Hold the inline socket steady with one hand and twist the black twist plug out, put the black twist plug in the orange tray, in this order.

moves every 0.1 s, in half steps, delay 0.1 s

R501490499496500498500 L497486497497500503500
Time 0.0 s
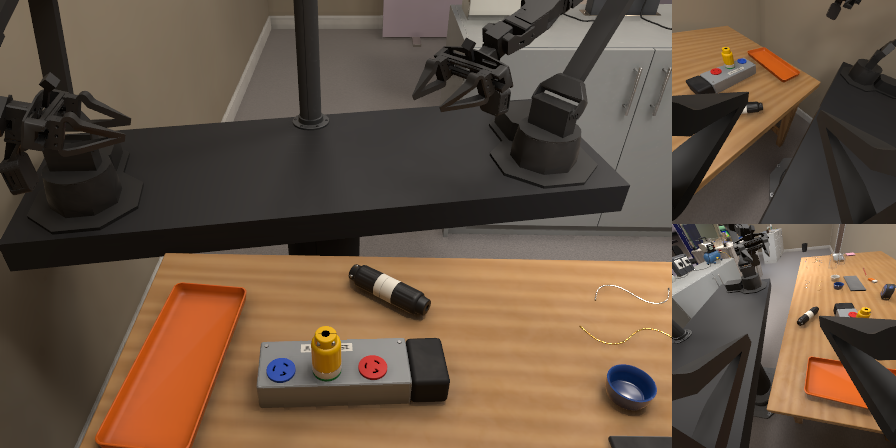C537 R428592423594531516520490403066 L536602459425543449448510585066

R510494499492496499500 L499490493497502500500
R521498500484492500500 L497494484496506498500
R543508500470482502500 L496502469496512496500
R565518498456472504500 L496504450499518496500
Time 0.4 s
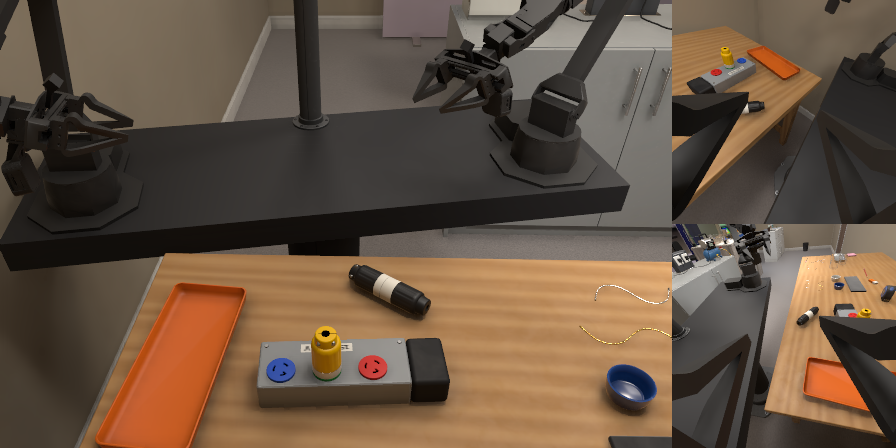C537 R429592423593532517522486403066 L536604459425545451452514586066

R584526495444462507500 L494504436499522496500
R605536495431452510500 L492508419498528494500
R621546495420446512500 L490516407496536490500
R631552497411440512500 L489524400494542484500
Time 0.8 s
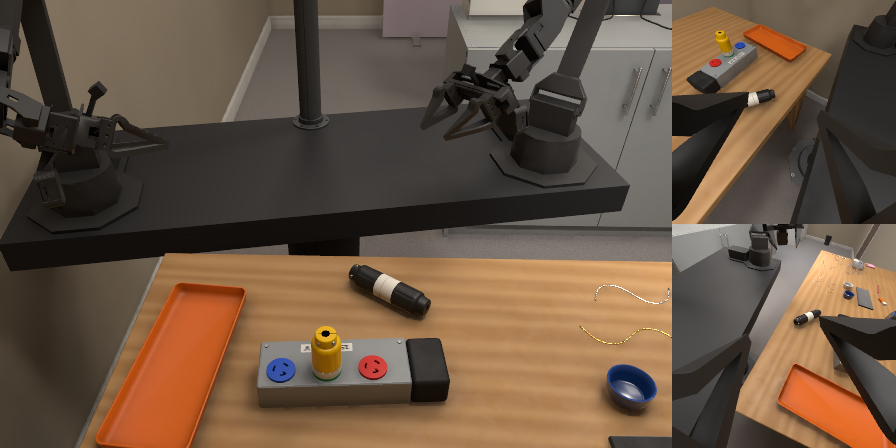C537 R442598423587543525543461418066 L536608450423550461467520592066

R636554497407438513500 L491530396493546483500
R639556497406436511500 L491532396490548480500
R642556494406438511500 L493532396489548478500
R645556492406436511500 L495530398489548478500
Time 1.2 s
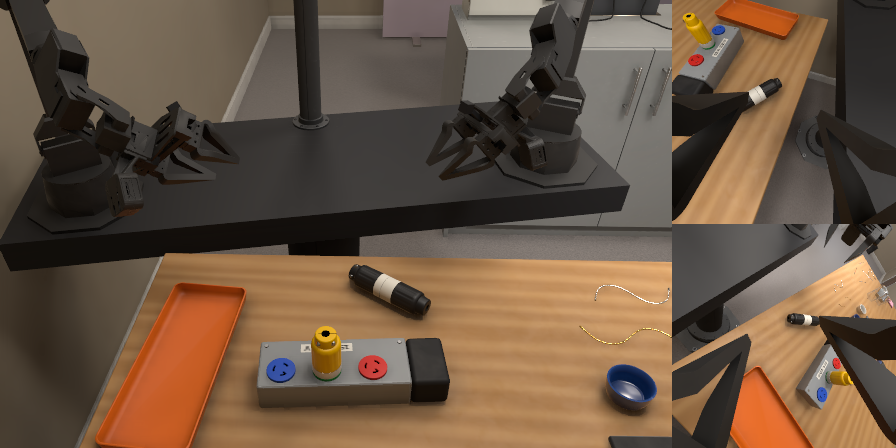C537 R462609423573563527568437464066 L534616435422559480494525597066

R645556489406436511500 L498528398487548477500
R644554487404436510500 L498530398487550477500
R641554487404436510500 L499534399486550475500
R641556490406438509500 L494544403486550475500
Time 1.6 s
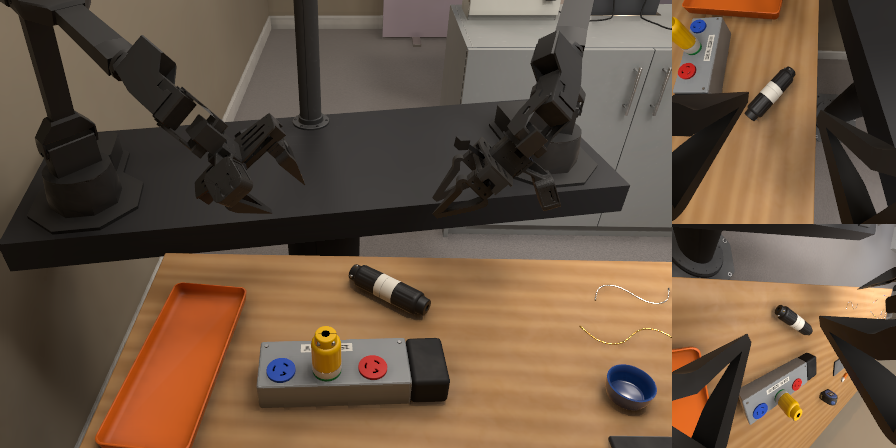C537 R483621422559579515576439522066 L534623420428569498524527593066

R637560491412440509500 L488554414487548477500
R622568490425450505500 L477562438487542479500
R600570489442462504500 L467566463488536484500
R570558486460474500500 L461552486489526491500
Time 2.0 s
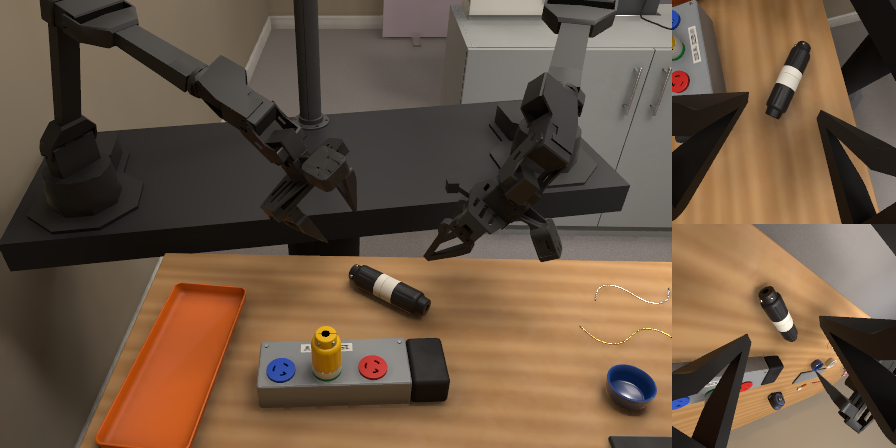C537 R503634421551586496566464566066 L533634408439579511549526583066

R548536484475484498500 L462534499490520495500
R531512486 L472510498
L482494492
hold
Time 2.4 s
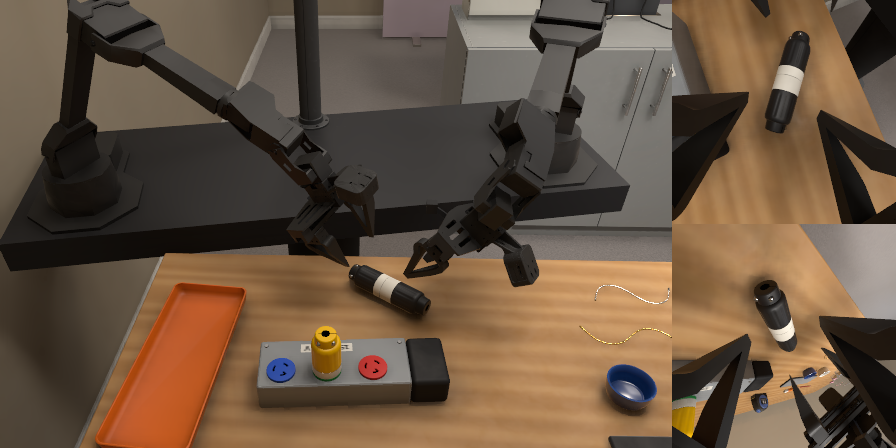C537 R508644419549587490560475576066 L529643409445582516559525577066

hold
L491480490
hold
R514478498 L491482490
R516488500496498493500 L488490489494502502500
R518500500495498491500 L484504488494504502500
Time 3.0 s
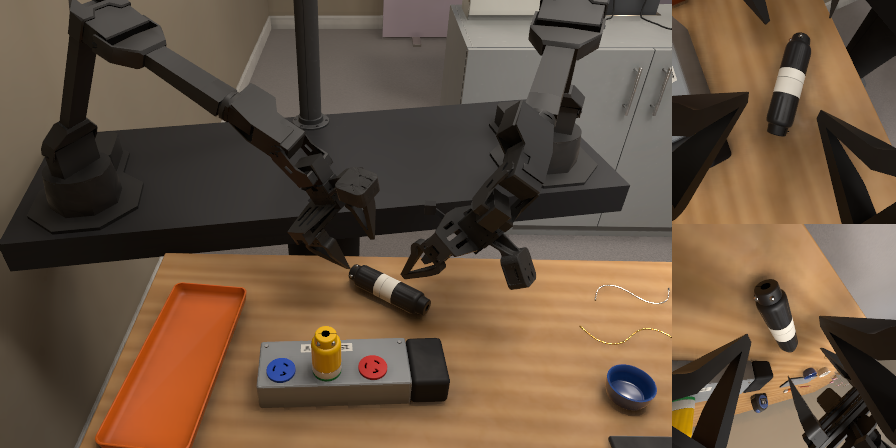C537 R509645419549586489560475576066 L529643408445582516559525577066

R521520500495500491500 L481522488493508504500
R523540501496500493500 L477536489493510504500
R521548503498500494500 L475540490
R520544501 L475538493
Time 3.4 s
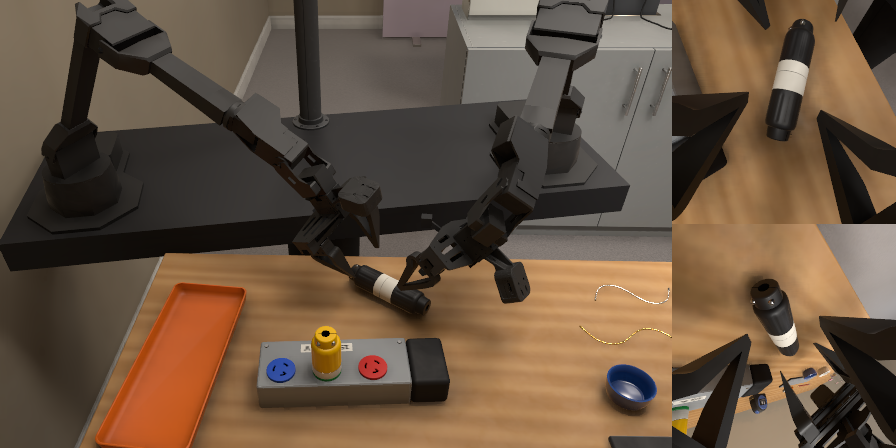C537 R511650419551585488560475576066 L527650408445582517561526575066

R516530500 L476526491
R511518498 L479514492
R510504499
hold
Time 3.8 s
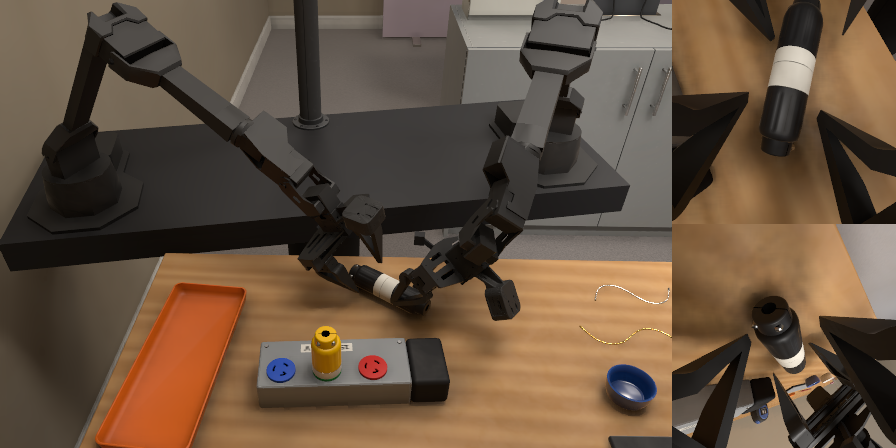C537 R512657418552585488560475576066 L526657408445582517562526574066

L488484492
R507486499499498496460 L488482492496502504460
R507486499499498496460 L488482492496502504460
R507486499499500496460 L488480492494502502460
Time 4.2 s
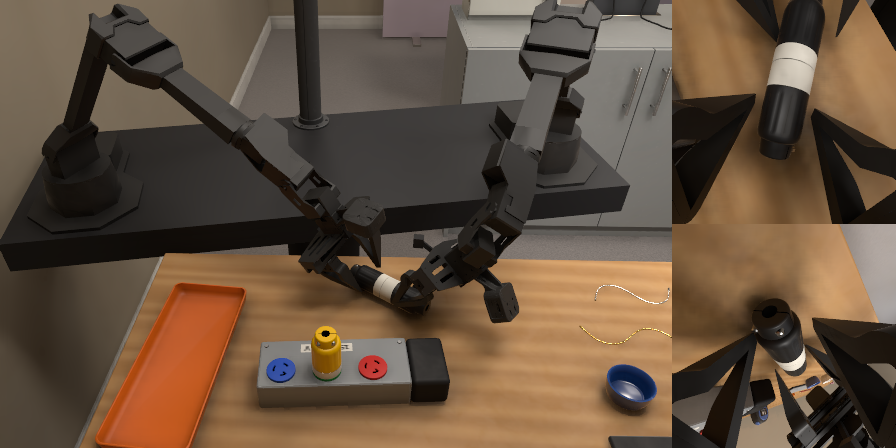C537 R512658418552585488559474576040 L525658408445582517562526574040

R507486499499500496490 L488480492494502502490
R507486499497500497490 L488480492494502502490
R507486499497500497490 L488480492496502504490
hold
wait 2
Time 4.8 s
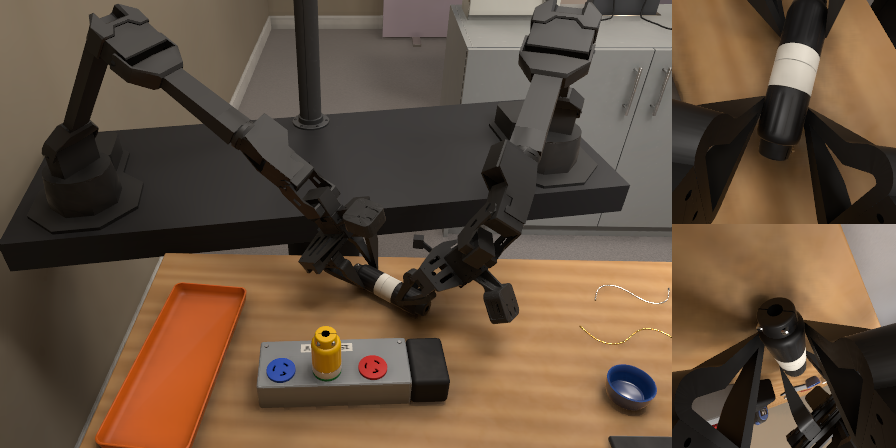C537 R512658418552585488560474576037 L525658407446582518562526574037

hold
R510482499491500502500 L490484495496502501500
R513478499484500509500 L492488497497502500500
R514478498472498517500 L495492497500502497500
R514478498465496523500 L496494498502500496500
R514478498457494527500 L499492499503500495500
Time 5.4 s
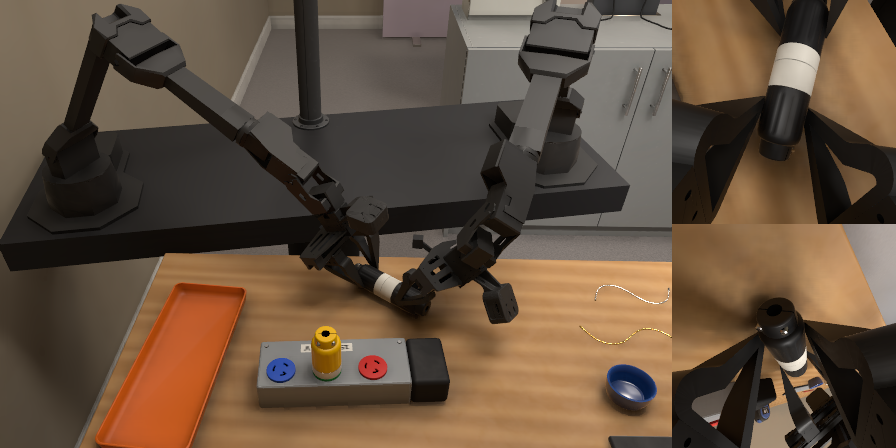C537 R512658418547586483562481576037 L525658407446582518563525573038

R513478497454494530500 L497492497506500495500
R513478497454494530500 L497490497506500495500
R513478499456494529500 L496490496504500496500
R512480505463494522500 L498490494502498496500
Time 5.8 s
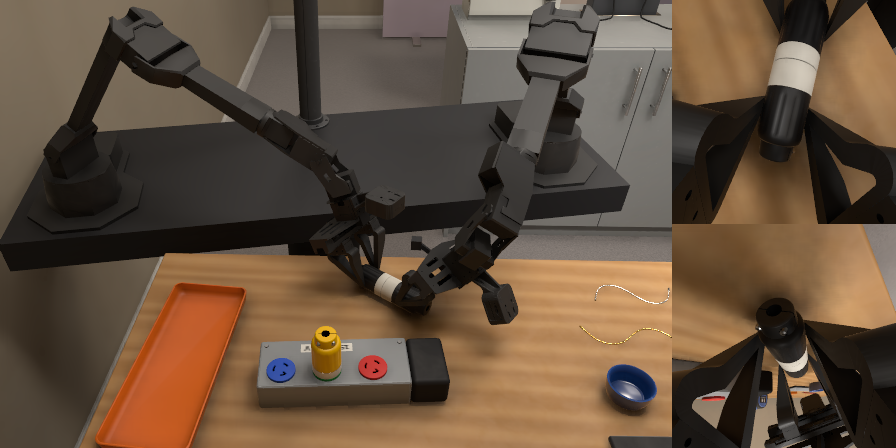C537 R512658418532588466563507577037 L526658408449583521564521574037

R511480512472494517500 L502490493
R504478526482494510500 L511492485499496499500
R498476537 L518492478497492497500
R490478546497494500500 L523492474497490497500
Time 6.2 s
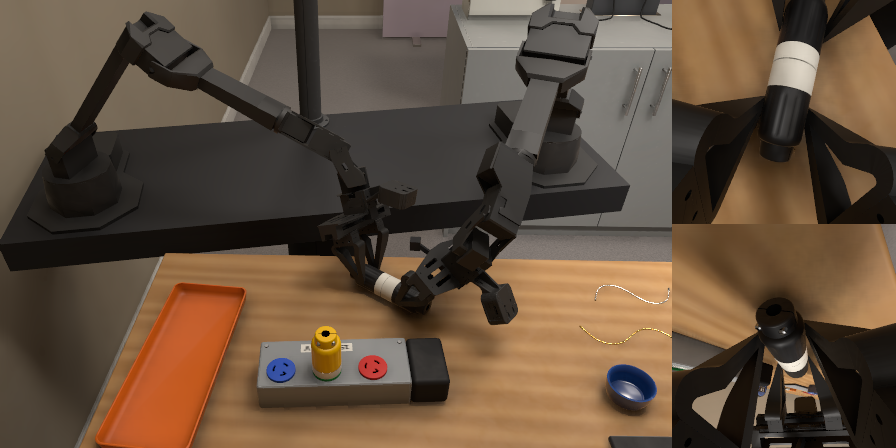C537 R512658418522585453560526575037 L526658408450584522564518574037

R484480554 L524494473495488497500
R484480557503494497500 L532494469495486497500
R485482559504494496500
R489484563 L548494460493484495500
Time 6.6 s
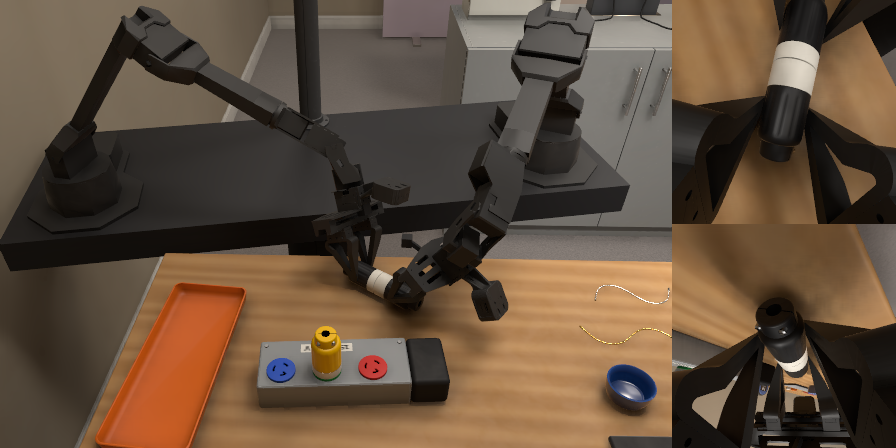C537 R509658420521585451560528575037 L523658410451584523564517575037

R492484563506494495500 L554494455
R495484563 L558496451
R499484559506492498500 L560496450493482495500
R507484556504492496500 L554496452
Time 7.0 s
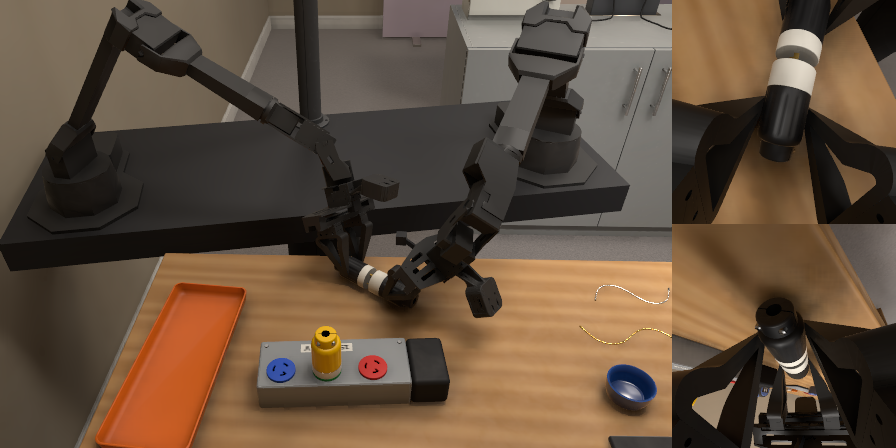C537 R505658423522585453561526575037 L522658411451584522564517575037

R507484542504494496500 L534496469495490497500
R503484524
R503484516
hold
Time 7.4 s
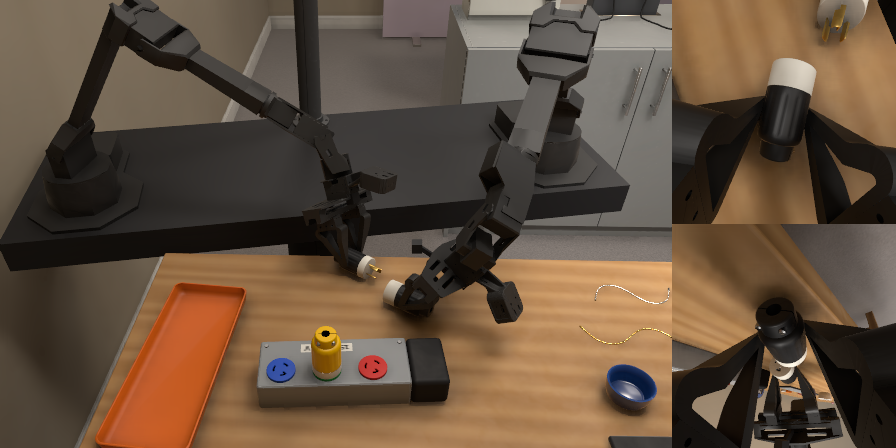C537 R505658429523586455559525577037 L527658406450585518559518579037

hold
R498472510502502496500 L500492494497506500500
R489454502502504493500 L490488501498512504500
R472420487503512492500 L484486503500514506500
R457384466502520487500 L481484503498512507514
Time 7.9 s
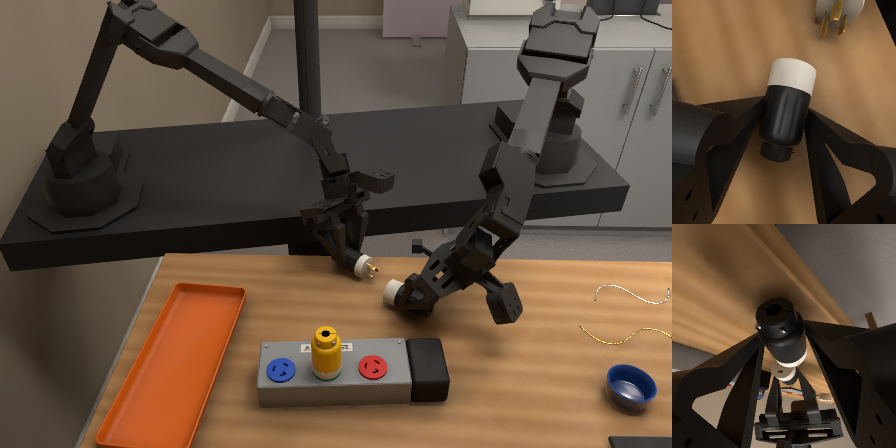C537 R504657430522587456559524577037 L527658406450584520561518577037

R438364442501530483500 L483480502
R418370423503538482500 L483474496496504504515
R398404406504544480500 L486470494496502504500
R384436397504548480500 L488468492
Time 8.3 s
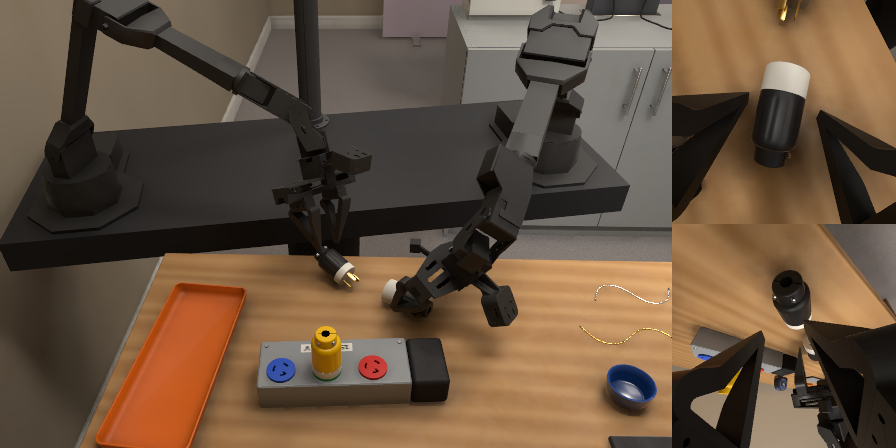C537 R494643422520587455571519568031 L526658408450584523564517575066

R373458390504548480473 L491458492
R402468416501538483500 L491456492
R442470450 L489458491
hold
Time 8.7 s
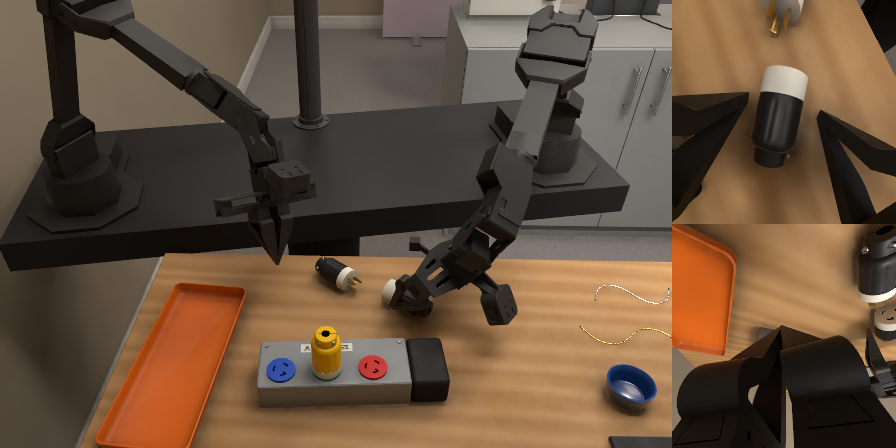C537 R475640407514587453586513549000 L526658408451583524564516575066

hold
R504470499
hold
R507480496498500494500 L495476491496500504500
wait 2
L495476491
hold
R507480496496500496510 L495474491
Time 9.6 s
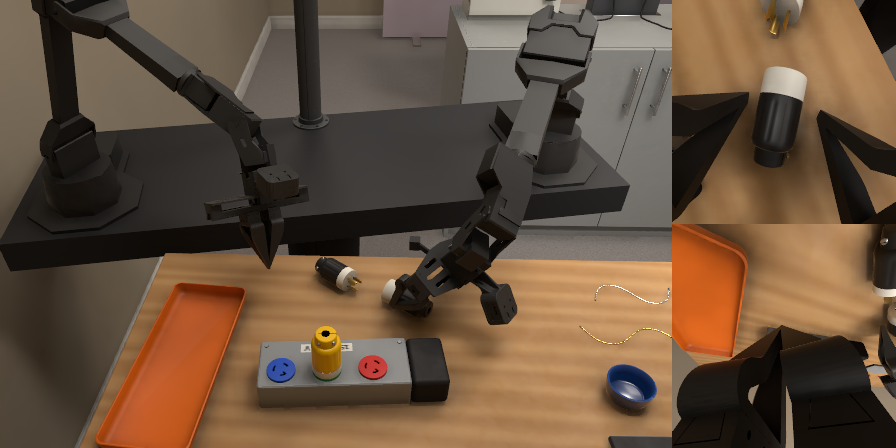C537 R474641406513587453587512547000 L526657408451583524564516575066

R513480499499498496508 L495462491
R517480504499494496519 L496444493
R529480512502490496500 L499414496
R543480521503484495532 L504382502
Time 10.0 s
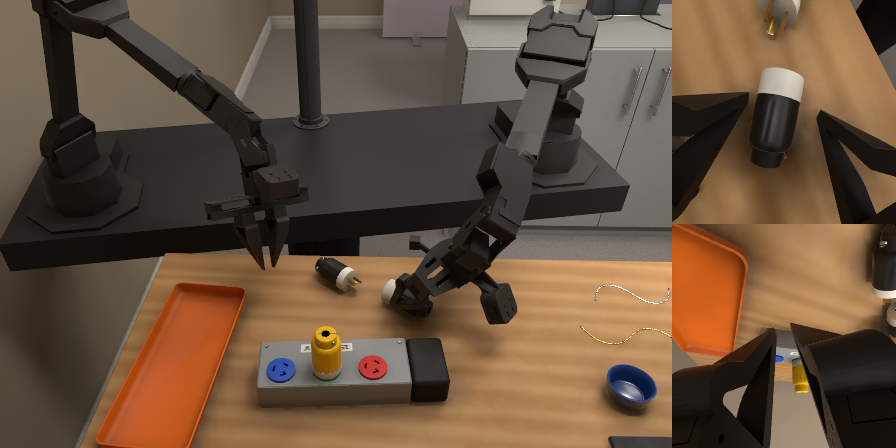C537 R474641407513588454587512548015 L526657409451583526564515575066

R555482532506480495500 L521364524
R564486539509476495518 L542366551
R577490547512472492500 L562386573
R586496552515468492500 L569404575
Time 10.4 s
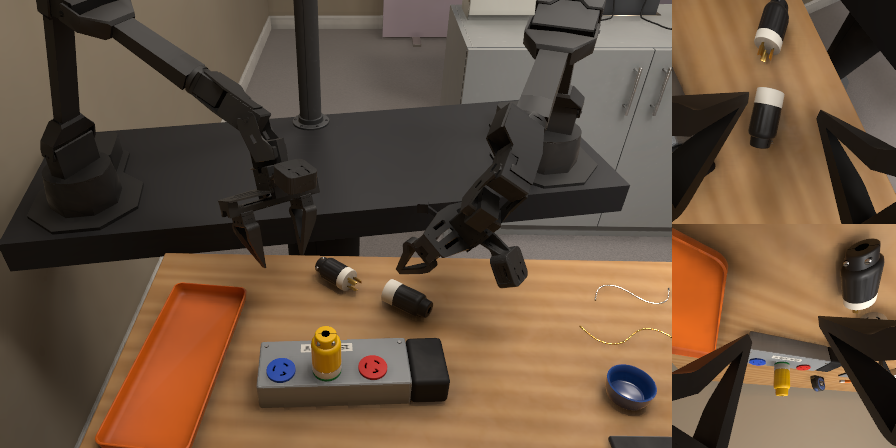C537 R480641411518590460581510558065 L529642415451583525564516575066

R593502554515468492500 L560422562
R592504552513468494500 L544438547
R574500544510476494500 L525454528
R555496532507482493500
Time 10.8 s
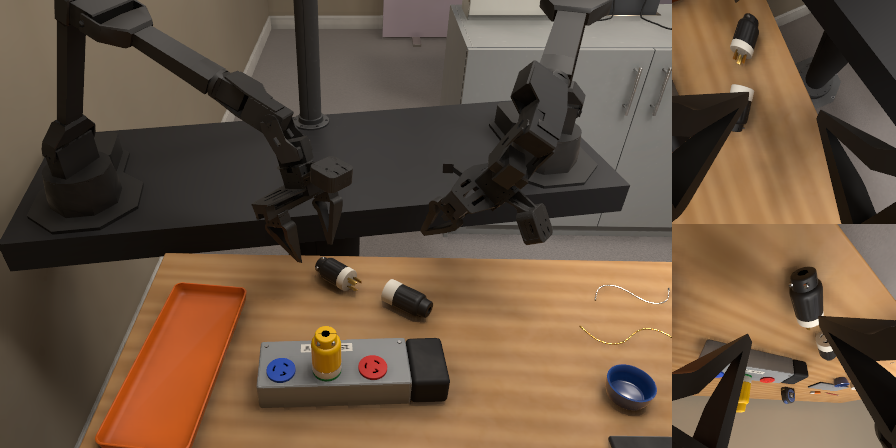C537 R492644419525593471570504571065 L538634424450583525564516575066

R536488516
L504474499
R518482500
R516480500499498496500 L503474497
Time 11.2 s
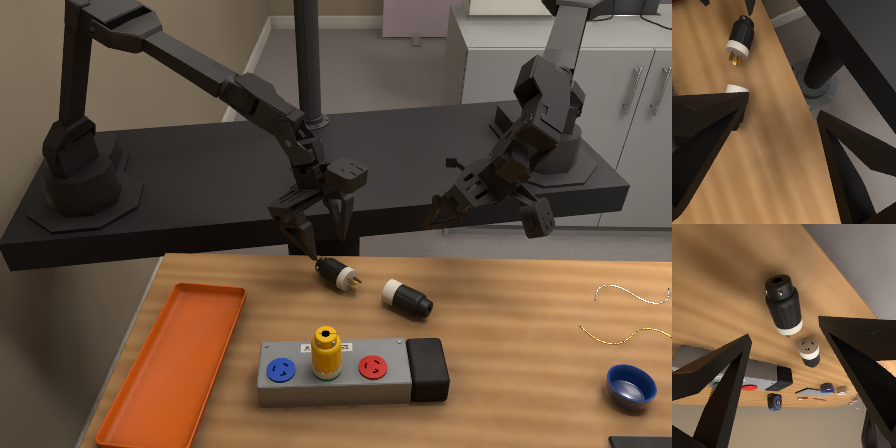C537 R496645423527593476566501575065 L539633426450583525564516575066

hold
hold
R514490498
R514504498498500494500
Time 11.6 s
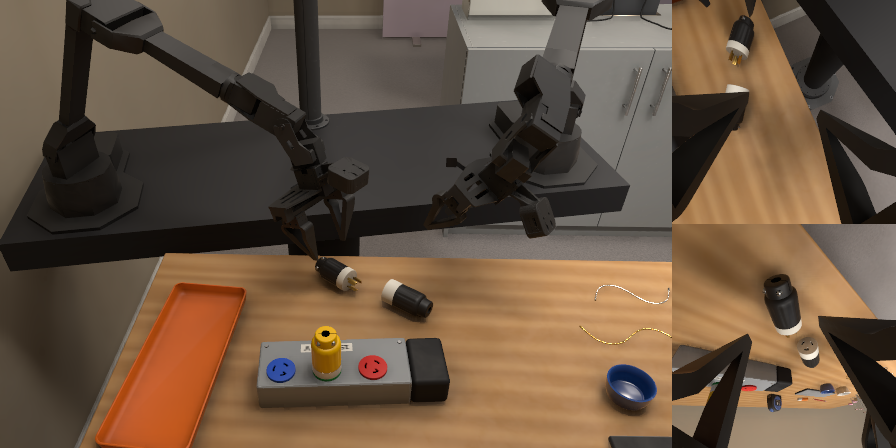C537 R496645423526593476566501575065 L539633426450583525564516575066

R516522497
R513538497498502494500
R510550499499502496500
R509552498
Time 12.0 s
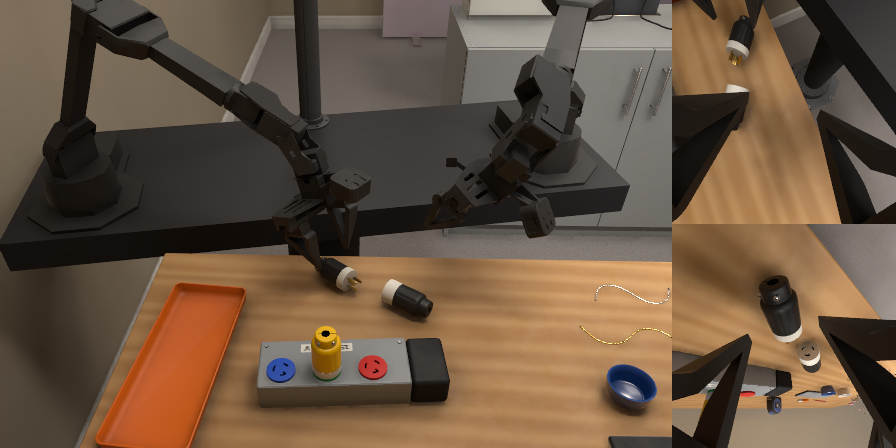C537 R498649422527593475567500575065 L539633426450583525564516575066

R509540498
R509526498
R506510498
hold
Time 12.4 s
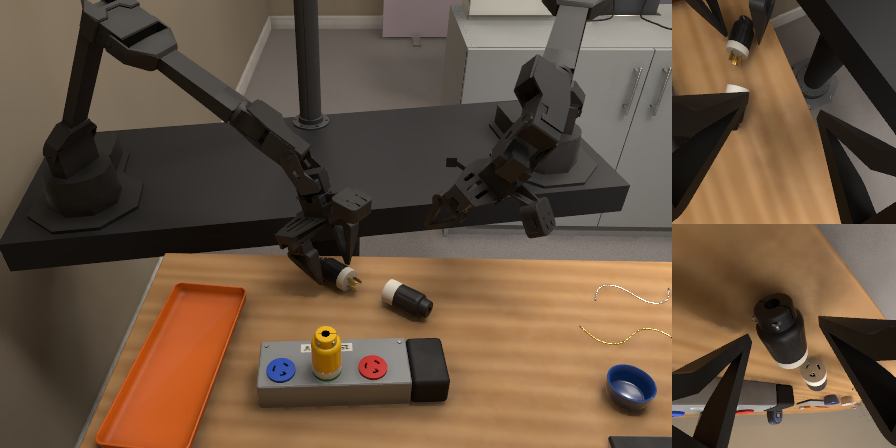C537 R498658422528593475567500574065 L539633426450583525564516575066

hold
R504490499500502497460
R504490499500502497460
R504490499500502497460
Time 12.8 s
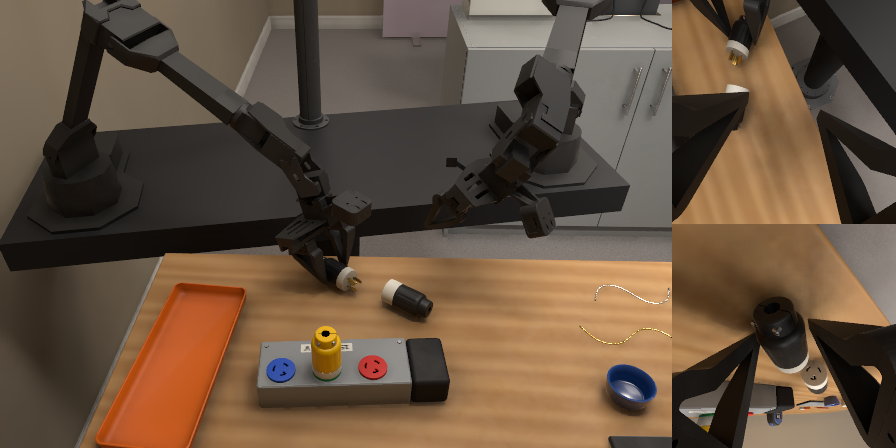C537 R498659422528593475567500574037 L539633426450583525564516575066

R504490499500502497490
R504490499500502497490
R504490499500502497490
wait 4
R499474493500504497500
R492454488500506497500
R476418479500512497500
R461380465498520494500
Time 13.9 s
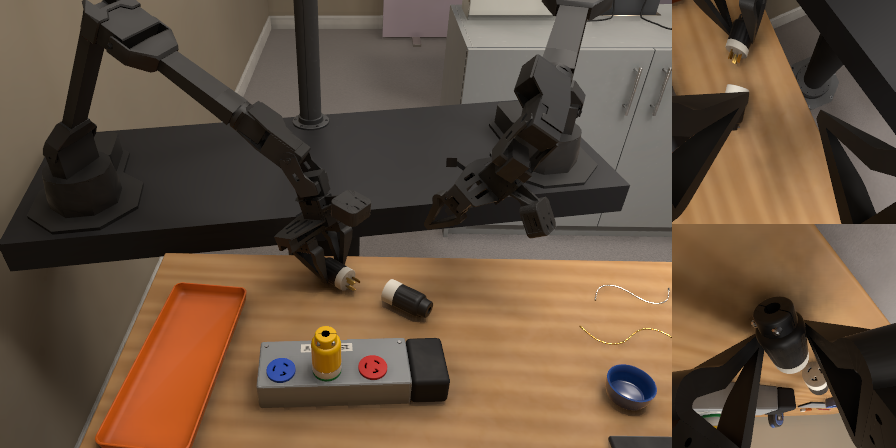C537 R497659422526594476568500574037 L539633426450583525564516575066

R440354441495528491500
R420358421495536491500
R393390403496542493500
R372426392496548493500
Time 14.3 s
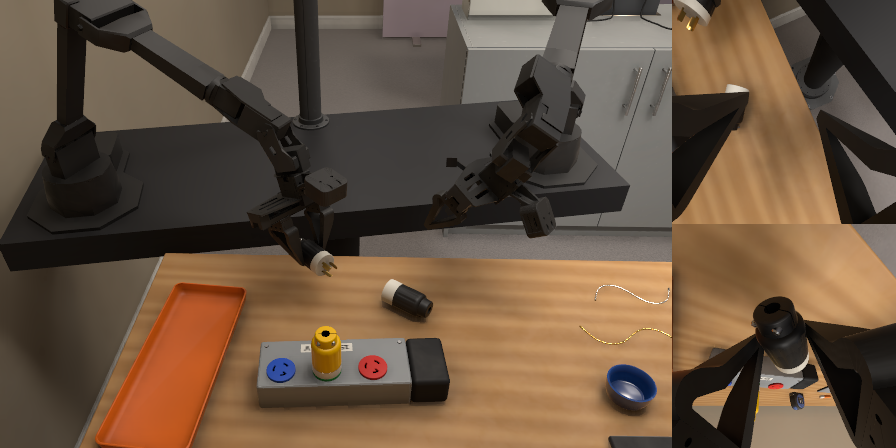C537 R487643415522594473577500563037 L539633426450583525564516575066

R361454388496550493500
R355468388495550494500
R361478388495548494500
R366486391495544494500
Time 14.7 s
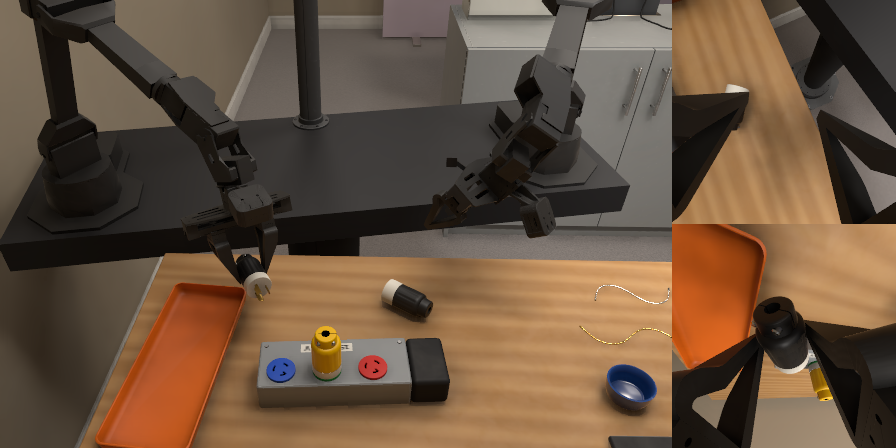C537 R465640398514594468591500541037 L539633426450583525564516575066

R385502404493536493500
R407516422493526493500
R438522445
R464522465
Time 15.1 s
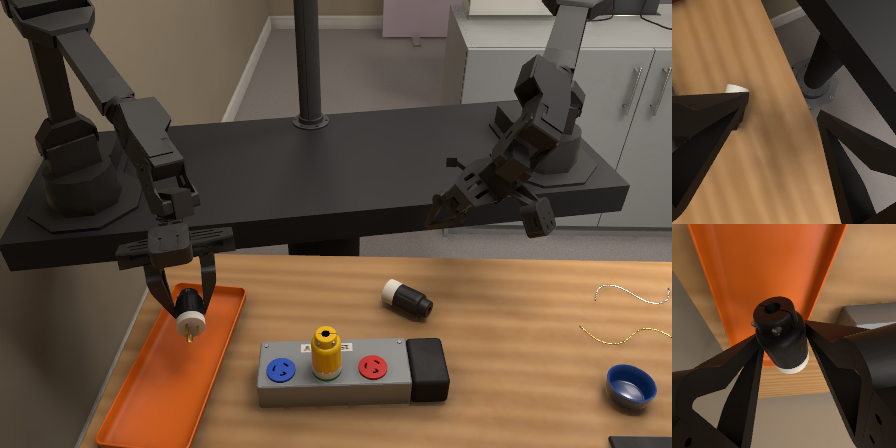C537 R447644384509593465598499522037 L539633426450583525564516575066

R484516482
hold
hold
hold
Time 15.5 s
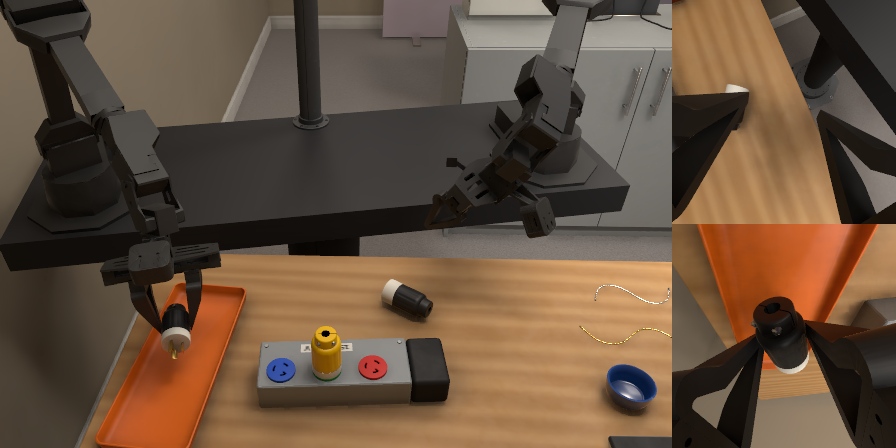C537 R444648382509593464598498521037 L539633426450583525564516575066

R502500493497500500500
R503510495
R506526495497500503500
R510538496
